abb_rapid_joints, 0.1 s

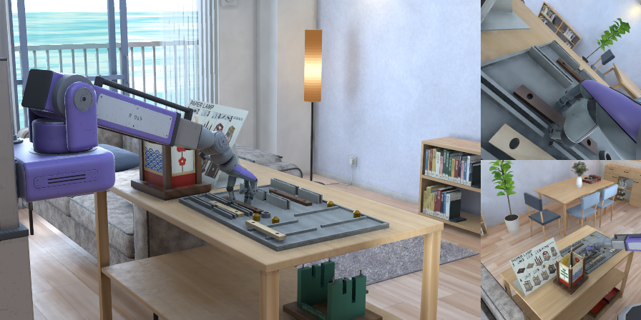R joints -16 70 82 -14 -35 22, 669 163 803, -1 0 -100, 100 4 -1, 34, tips 15 23 122, 24 72 123, 6 72 123, -8 32 78, -18 32 70. Torso joints 696. Base. Camera -508 -1671 1399, 53 82 -21, 84 -54 -1
MoveAbsJ [-15.7,70.2,82.2,-14.2,-35.3,22.5], vmax, fine, tool0;
g_MoveTo 33.5;
Set_thumb [15.1,23.3,121.9];
Set_index [23.5,71.9,123.2];
Set_middle [6.0,71.7,122.7];
Set_ring [-8.3,31.7,78.1];
Set_little [-17.9,32.1,70.0];
Set_torso [695.6];
Set_base [0.0,0.0,0.0];

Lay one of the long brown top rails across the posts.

g_MoveTo 31.1;
Set_thumb [15.1,25.3,121.9];
Set_index [23.5,68.9,123.2];
Set_middle [6.0,70.7,122.7];
Set_ring [-8.3,31.6,77.7];
Set_little [-17.7,32.2,70.4];
Set_base [0.1,-0.2,0.0];
